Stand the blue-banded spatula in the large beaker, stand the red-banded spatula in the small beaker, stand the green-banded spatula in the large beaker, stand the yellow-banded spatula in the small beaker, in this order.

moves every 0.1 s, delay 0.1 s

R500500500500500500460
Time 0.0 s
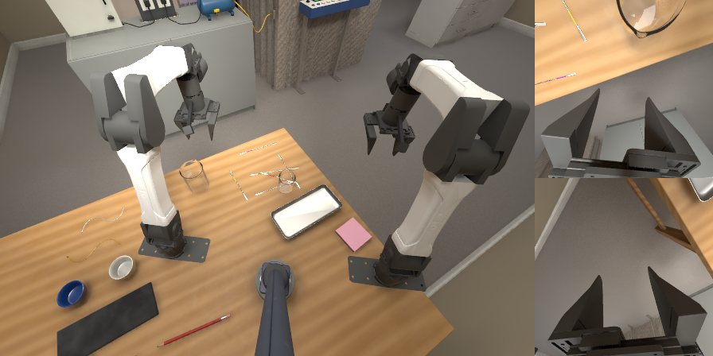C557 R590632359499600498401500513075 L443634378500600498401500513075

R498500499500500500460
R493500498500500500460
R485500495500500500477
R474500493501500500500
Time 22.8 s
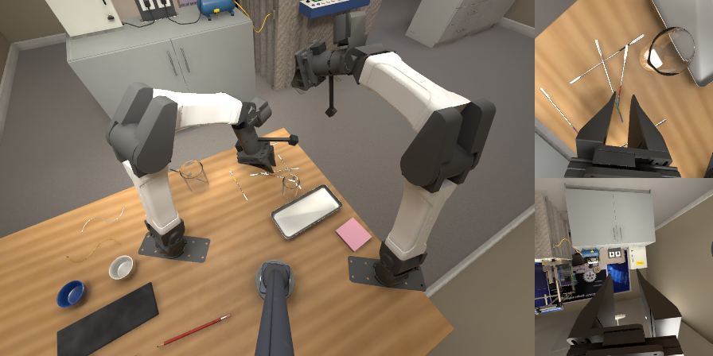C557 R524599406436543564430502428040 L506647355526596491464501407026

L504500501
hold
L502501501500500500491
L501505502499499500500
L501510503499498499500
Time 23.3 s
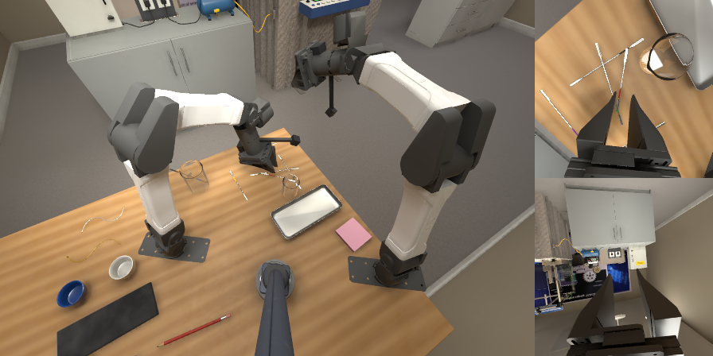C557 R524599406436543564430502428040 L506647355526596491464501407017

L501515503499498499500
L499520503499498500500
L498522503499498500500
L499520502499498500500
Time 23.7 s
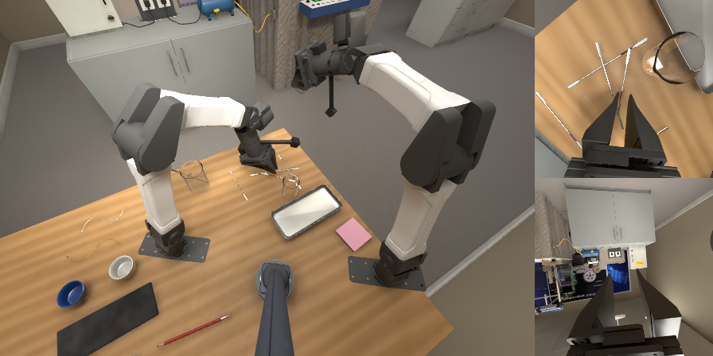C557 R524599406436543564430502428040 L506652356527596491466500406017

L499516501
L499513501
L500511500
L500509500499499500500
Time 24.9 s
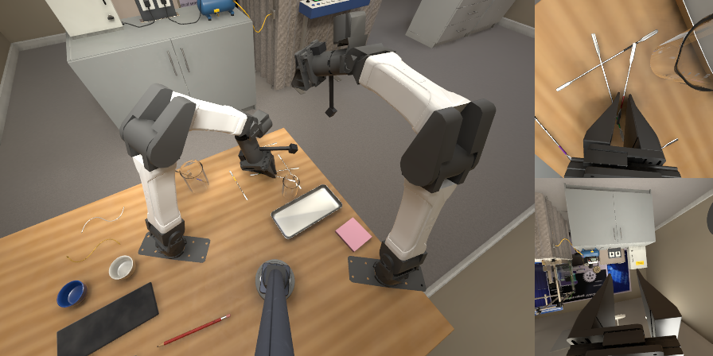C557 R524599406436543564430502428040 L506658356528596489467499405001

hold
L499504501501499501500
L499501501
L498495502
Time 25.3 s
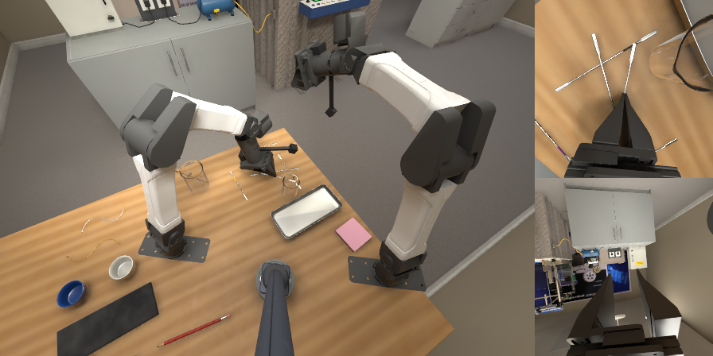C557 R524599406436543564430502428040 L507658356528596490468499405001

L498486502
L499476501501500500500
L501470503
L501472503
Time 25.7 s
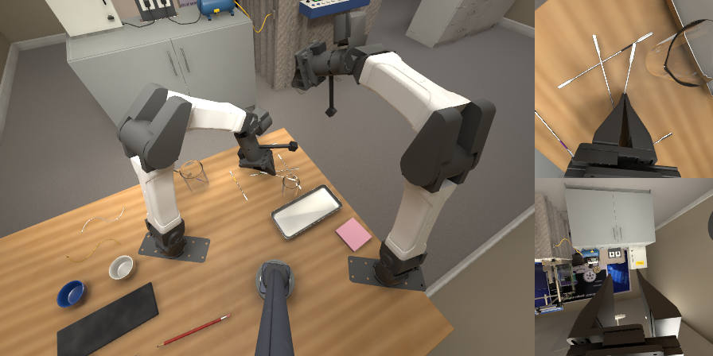C557 R524599406436543564430502428040 L506653356528596490468499405001

L501478502
L500486501
hold
hold
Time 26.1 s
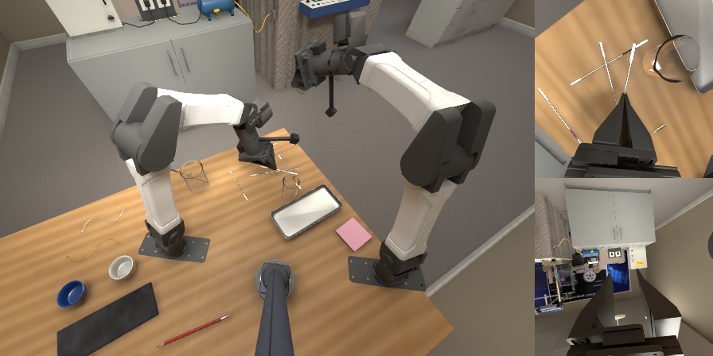C557 R524599406436543564430502428040 L506648356528596490468499405001

hold
L502492502503501501500
L504486502504503502500
L506477502506505504500
L509471500508508505500
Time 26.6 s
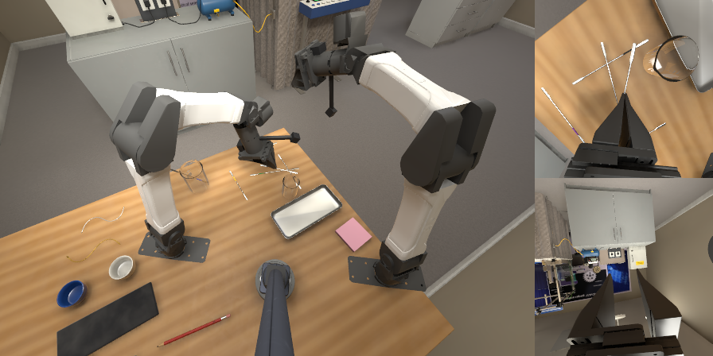C557 R524599406436543564430502428040 L507645356526596492466501406001

L510468498511511508500
L509468496513514509500
L507470494514515511500
L505475493514516512500
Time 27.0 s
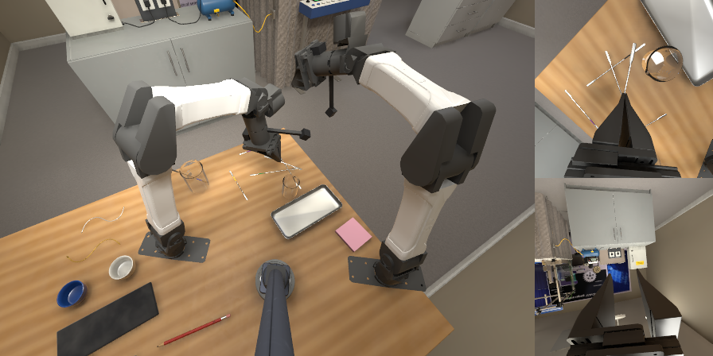C557 R524599406436543564430502428040 L510635356516599502454509412001

L503479493514516512500
L502483493514515512500
L501487493514515512500
L501489493514515513500
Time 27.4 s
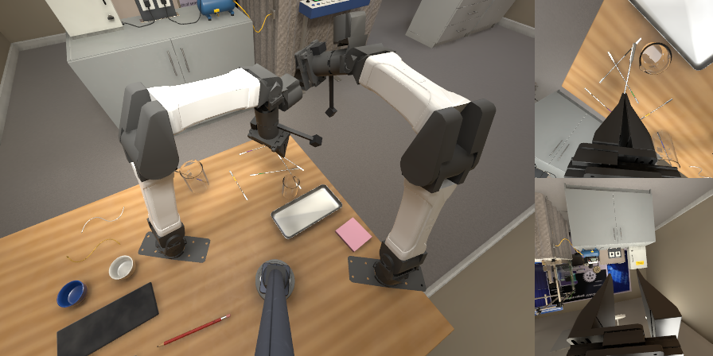C557 R524599406436543564430502428040 L511628354505598517437516424001

L501490494514516513500
L501490494514515513500
L501490495514515513500
L501491495514515513500
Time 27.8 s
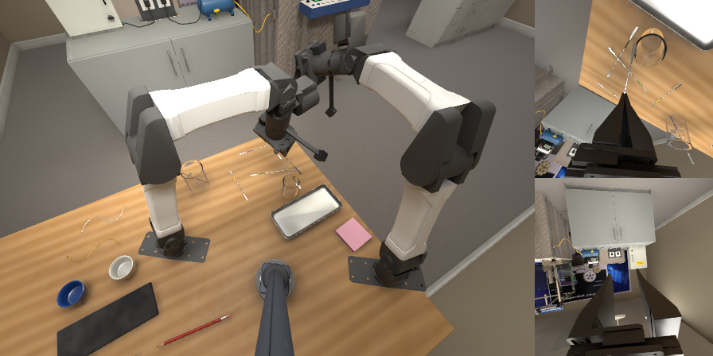C557 R524599406436543564430502428040 L511624352495594534422517440001

L501492495514515513500
L502493495514515513500
L503494496515514513500
L503494496515514513500
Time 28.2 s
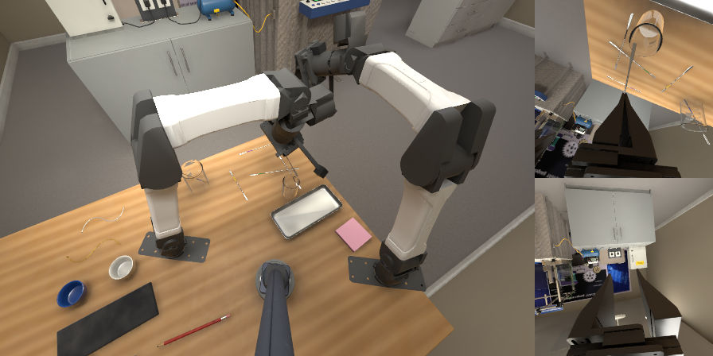C557 R524599406436543564430502428040 L512621350489585551410514458001

L504495495515514514500
L505497494515514514500
L506498493515513514500
L506499493515513513500
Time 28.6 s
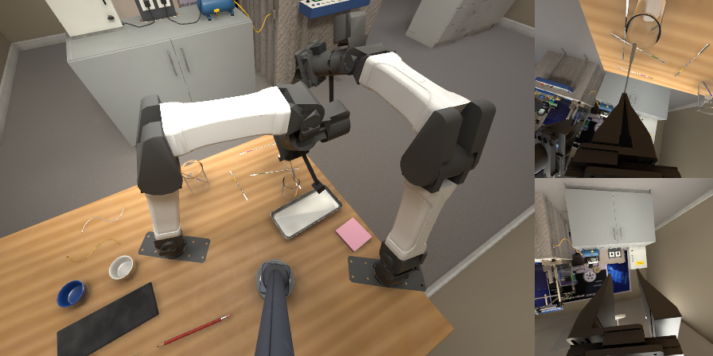C557 R524599406436543564430502428040 L513618348488573568403507475001

L507501492514511512500
L507504491512510510500
L506506492509507507500
L504506494507505505500
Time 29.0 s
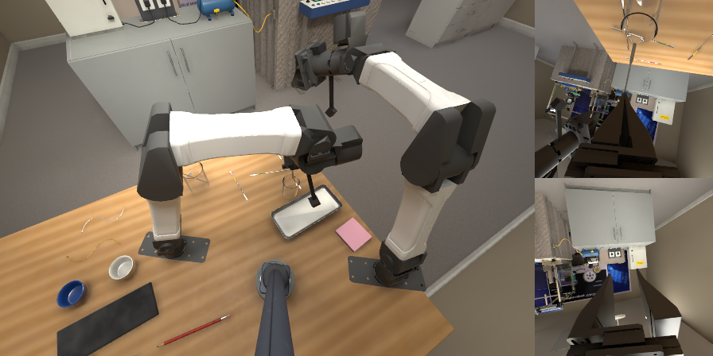C557 R524599406436543564430502428040 L515618346489559580401498488001

L503505496
L502504498
hold
hold
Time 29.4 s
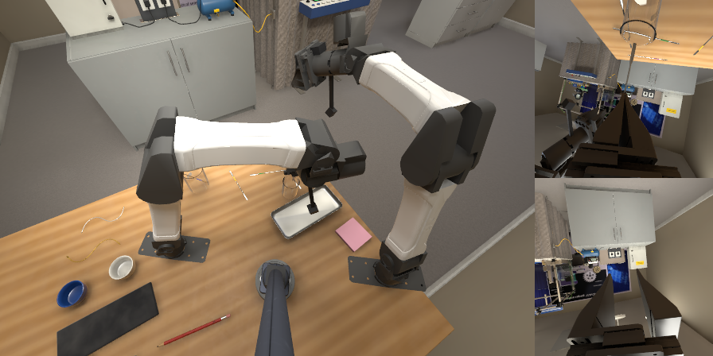C557 R524599406436543564430502428040 L516619344490556583401495491001

L500507499
L500514500
L501525499
L503533497
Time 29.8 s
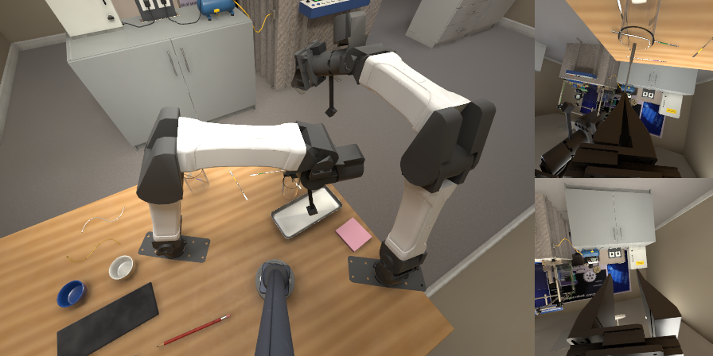C557 R524599406436543564430502428040 L516623344490556582401495491001

L502538497501499500500
L501539497
L501533497
L501526498
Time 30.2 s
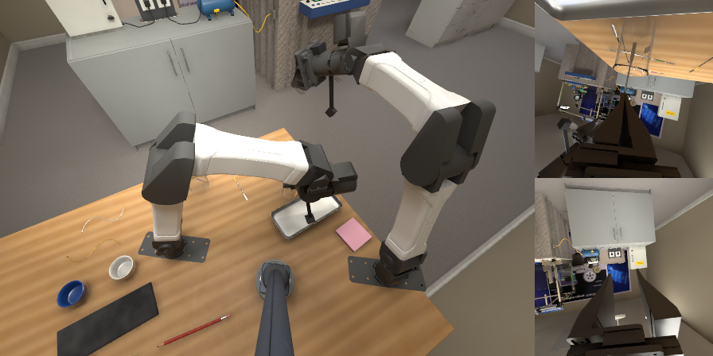C557 R524599406436543564430502428040 L517636343489555583401495490001

L501518499
L500513499
hold
hold
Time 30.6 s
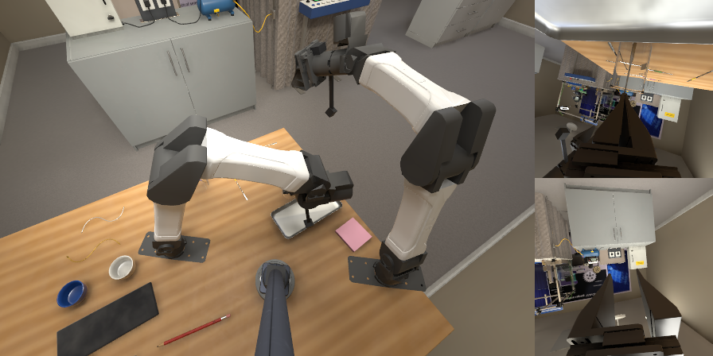C557 R524599406436543564430502428040 L517640343489555583401495490001

hold
L500502500501500501513
hold
hold
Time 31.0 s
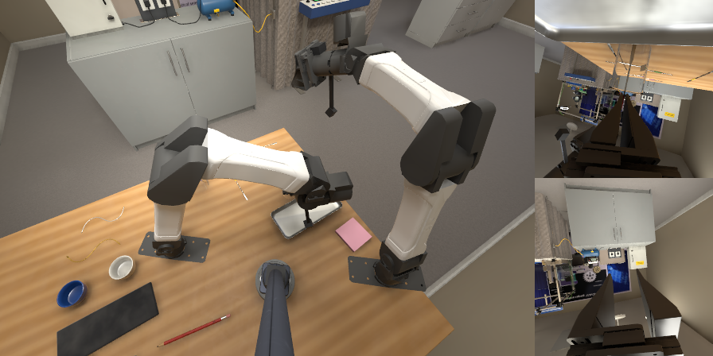C557 R524599406436543564430502428040 L517641343489555583401495490014

L500501499500500500500
hold
L501498496
L501494493
L502484489
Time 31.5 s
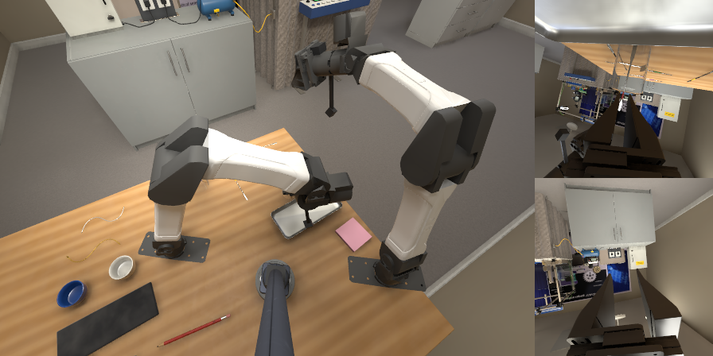C557 R524599406436543564430502428040 L517640342489555583401495490014

L502475486
L503469485
L502467485501500500500
L501472488
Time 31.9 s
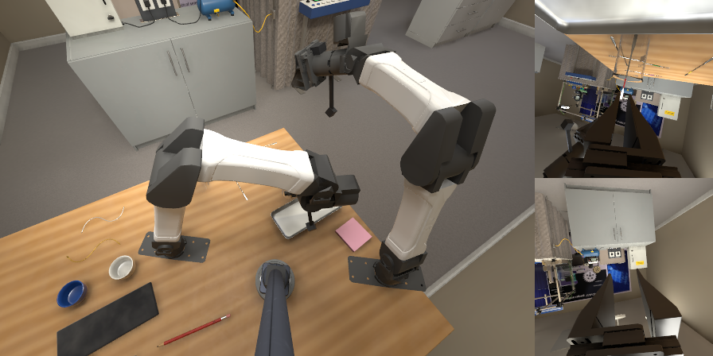C557 R524599406436543564430502428040 L517632338489555583401495490014

L501480492
L501489496
L501495498
hold
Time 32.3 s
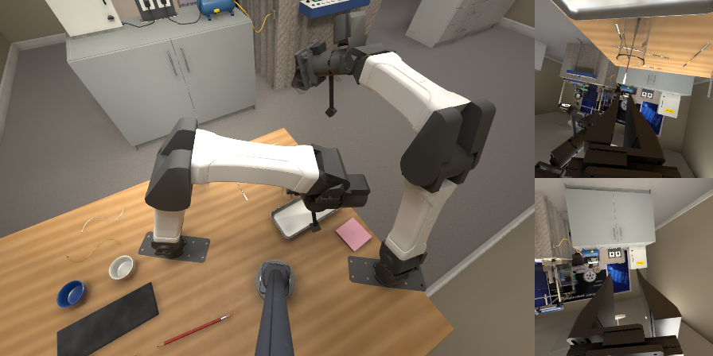C557 R524599406436543564430502428040 L517625335489555583401495490014

hold
R501500501500501500486 L497499502500498500500
L491499505500496500500
L481498511500492498500
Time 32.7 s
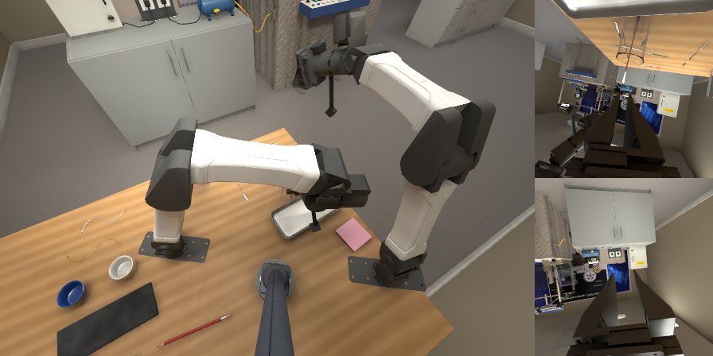C557 R524599406436543564430502429026 L516625336487554583401494488014

R501501501499500500500 L470497520500487497500
R499504499499499499500 L457495529500482497500
R497507495498498497500 L449494534500479497500
R495515490497496494500 L442495536500477497500
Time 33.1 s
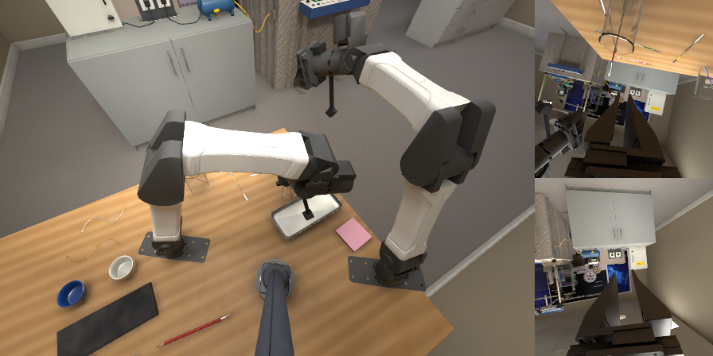C557 R524600405436545563431502428026 L504624345474555579405498470014

R490523482495494491500 L439495536500476497500
R485532475493490488500 L437495535501476497500
R482539469492488485500 L435495532501476497500
R481541467491486484500 L433495528500476498500
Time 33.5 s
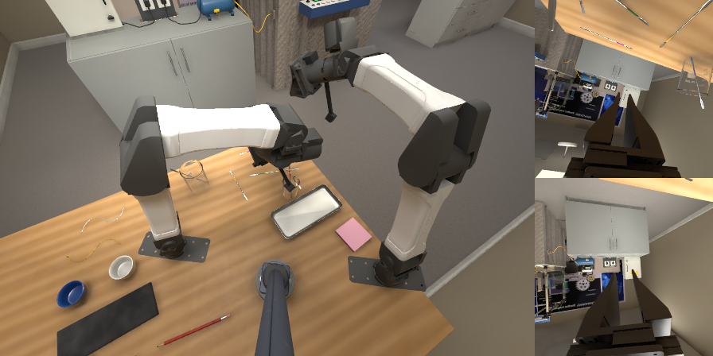C557 R519608398437556553439506421026 L483622358454555570417501444014

R481541467491486483500 L433495524500476498500
R482539467491485483500 L433496519500476498500
R483536468492484483500 L432497515501476499500
R483532468493484484500 L431498511501476499500
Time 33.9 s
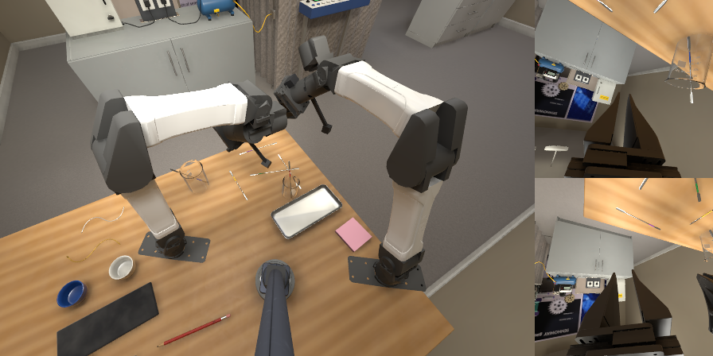C557 R513622387442573535455508411026 L460621366437556554436503423014

R483529468494484485500 L431498507500476499500
R483528468494483485500 L431498502500476499500
R483528468494483485500 L432498499500476499500
R484529469493483485500 L433499494500476500500
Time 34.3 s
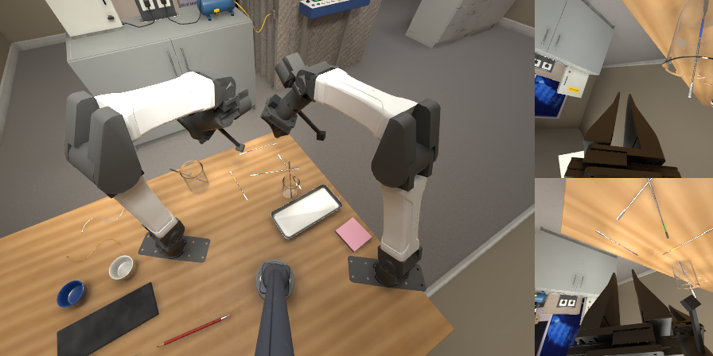C557 R507631376450585519475507403026 L437620368424556534461504408014

R484529469493482485500 L434499490500476500500
R484529469494482486500 L435499486499476500500
R485529470494482486500 L436499483499476500500
R487527472495484488500 L437499480498476500500
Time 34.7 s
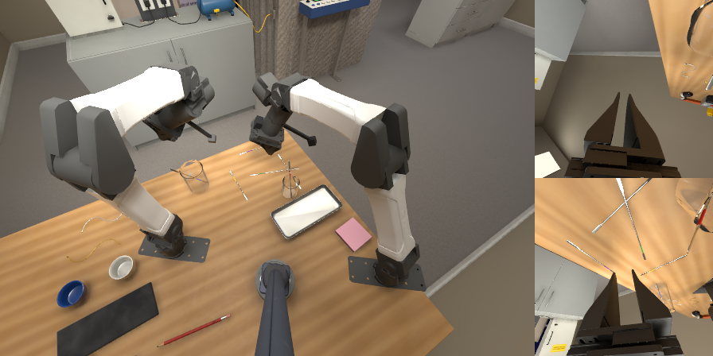C557 R502641365463593503497502400026 L414619364417555511490503401014

R489524477496487490500 L437500477498476500500
R492518483497490492500 L437500474497477499500
R494512490498493495500 L439500473497478499500
R496507494 L444501474496480499500
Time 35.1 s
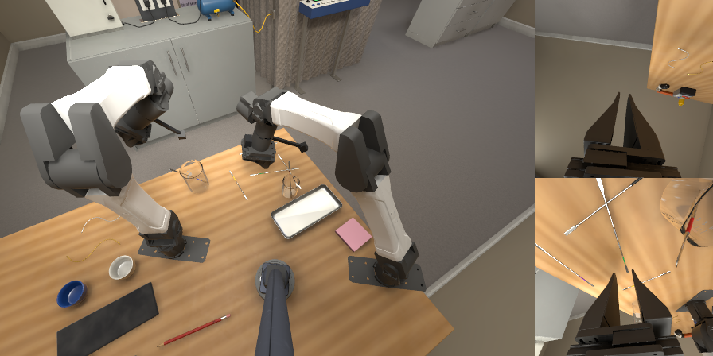C557 R498648359473596495510497401026 L392619356418555485518500402014

L452502479495483499500
L464502486496488499500
L475502491497492499500
L486501495
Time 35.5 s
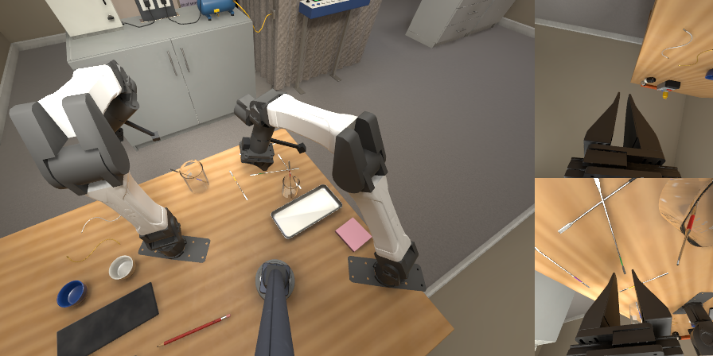C557 R498648358473596494511497401026 L379620350422555469534495406014

L493500499499498500500
hold
hold
R500506500500500499491
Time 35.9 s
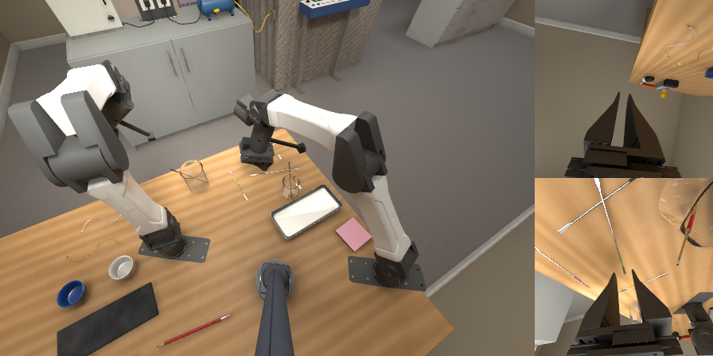C557 R498648358473596494511497401026 L377620349423555468535494407014

R499511501 L498500500
R498517502
R498521502
R498521501499501499500
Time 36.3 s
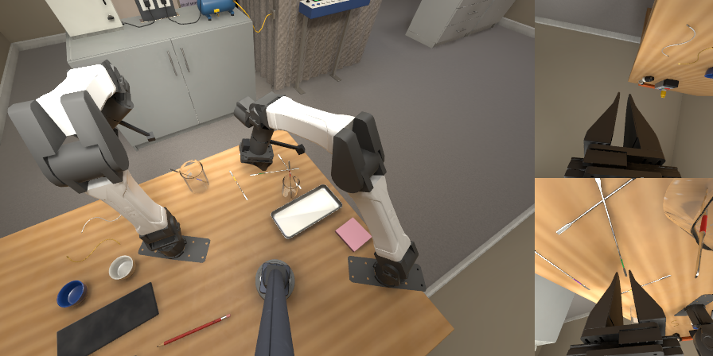C557 R497652359473596494511497401017 L377620349423555468535494407014

R499519501
R499515500
R499512500
R500511501
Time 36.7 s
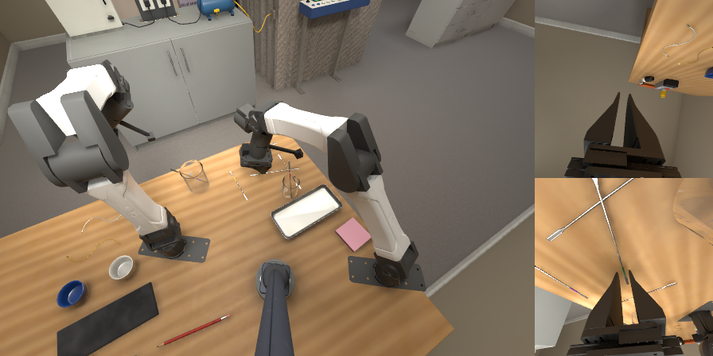C557 R497656359473596494510496401017 L377620349423555468535494407014

R499511500
R499511499
R501510500
R501510500
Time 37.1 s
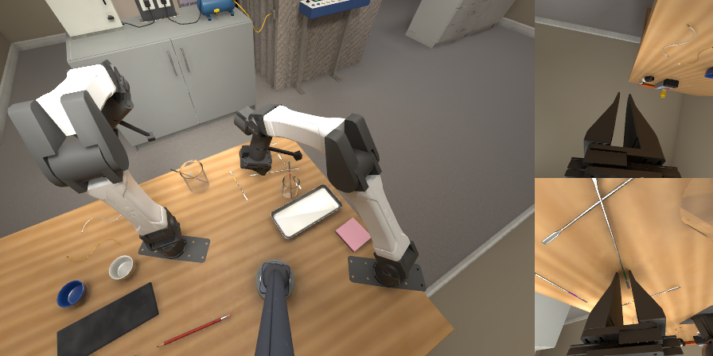C557 R497658360473596494510497401017 L377620349423555468535494407014

R500512500
R501513500
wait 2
R501513500500500499483
hold
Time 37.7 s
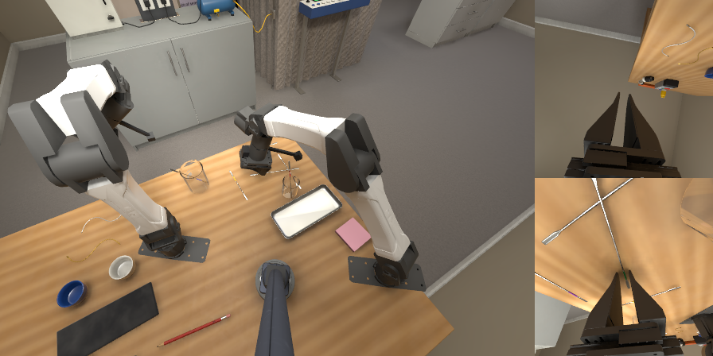C557 R496658360473596494510497401017 L377620349423555468535494407014

hold
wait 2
R499509504
R499504504
R501495504
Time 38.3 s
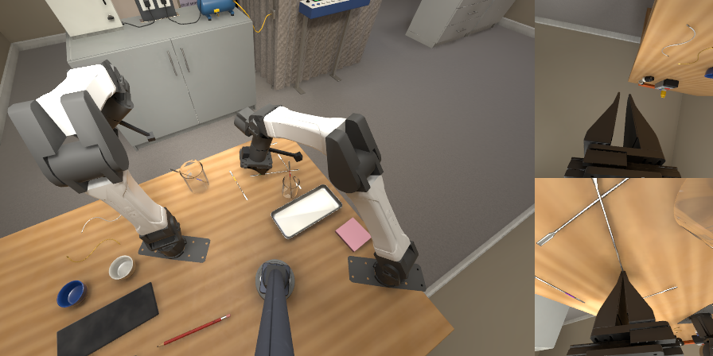C557 R497658358473596493510496401001 L377620349423555468535494407014

R502484503501500500500
R502475501
R503470499
R502471500
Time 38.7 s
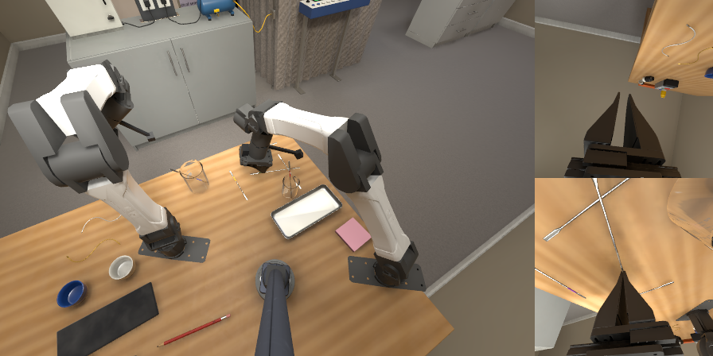C557 R497653358474596493510495401001 L377620349423555468535494407014

R502476501
R501483502
hold
hold
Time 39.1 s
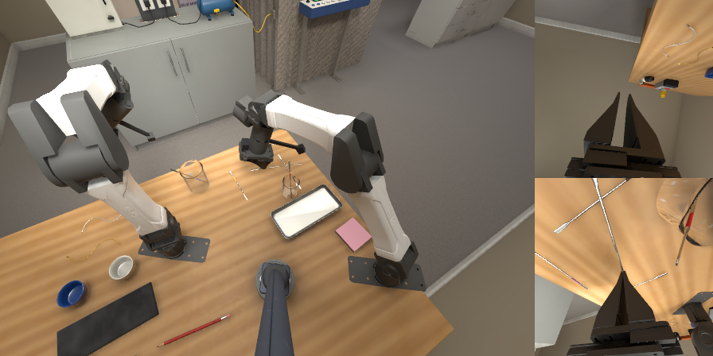C557 R498648358474596493510495401001 L377620349423555468535494407014

R500493501502500501500
hold
hold
R498494502502501501500
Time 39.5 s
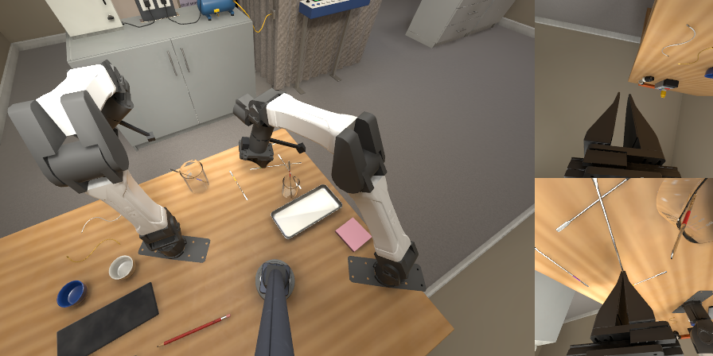C557 R498647358473596494510496401001 L377620349423555468535494407014

R494489502503502503500
R487480503504505506500
R478472503506507510500
R468465503507509514500
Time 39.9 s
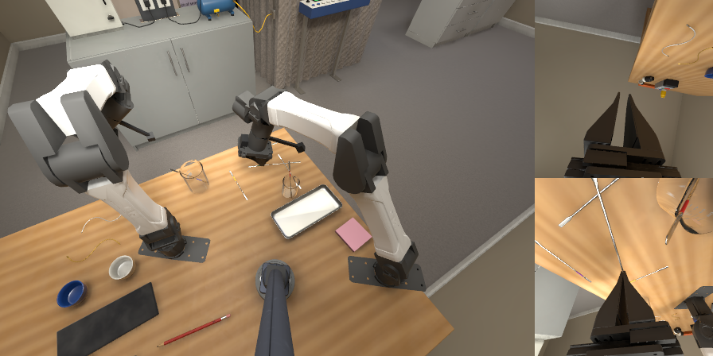C557 R494643358468595498505500400001 L377620349423555468535494407014

R462461503508510518500
R458461503508510520500
R456461503507510521500
R456463501506509522500
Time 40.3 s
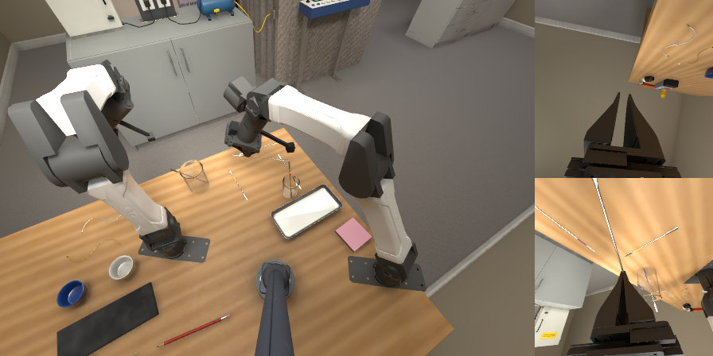C557 R481631360449585511492509401001 L377620349423555468535494407014

R457466500504509522500
R457466498503508522500
R457466498502507523500
R456465496501506524500
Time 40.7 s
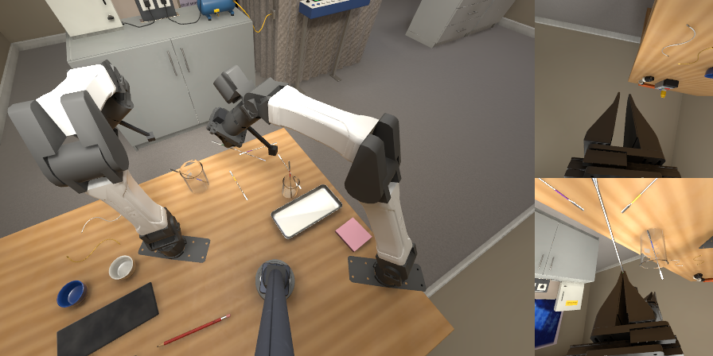C557 R466620360430569521480509403001 L377620349423555468535494407014

R456465495501505524500
R456465493500504524500
R456465492499502524500
R456467492498501524500
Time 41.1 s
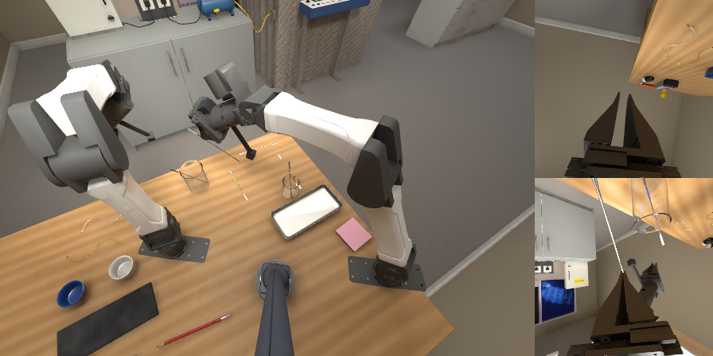C557 R451609358415547525472502404001 L377620349423555468535494407014

R455471492498500524500
R455481493497500521500
R459491493497499517500
R467499494497498511500
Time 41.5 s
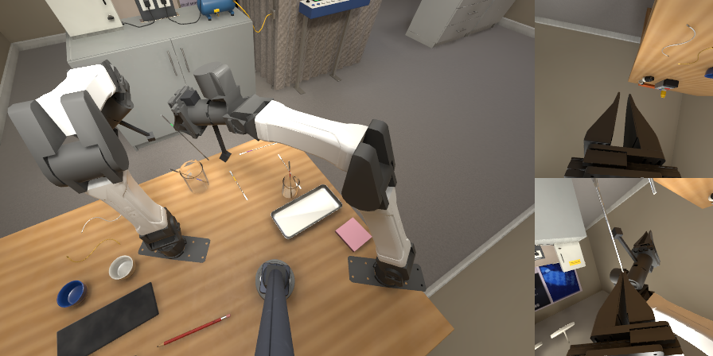C557 R436600357406523525472493404001 L377620349423555468535494407014

R476500496498498508500
R486499498
hold
hold
